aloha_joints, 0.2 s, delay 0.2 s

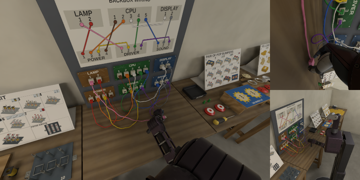R joints -11 12 18 102 -31 -61 3, 343 -455 876, -24 -66 -72, 93 -37 3, 17, tips 13 18 104, 12 61 105, 6 36 62, -8 34 56, -18 33 50. Torso joints 802. Base. Head -37 43. Camera 116 -52 1529, 58 -44 -68, -60 -80 0
[-0.193, 0.218, 0.317, 1.786, -0.543, -1.057, 0.051, 0.21, 0.013, 0.018, 0.104, 0.012, 0.061, 0.105, 0.006, 0.036, 0.062, -0.008, 0.034, 0.056, -0.018, 0.033, 0.050, 0.802, 0.000, 0.000, 0.000, -0.644, 0.751]

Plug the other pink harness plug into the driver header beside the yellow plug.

[-0.192, 0.218, 0.315, 1.770, -0.545, -1.045, 0.062, 0.17, 0.013, 0.022, 0.104, 0.012, 0.057, 0.105, 0.006, 0.036, 0.062, -0.008, 0.034, 0.056, -0.018, 0.033, 0.050, 0.802, 0.000, 0.000, 0.000, -0.645, 0.752]
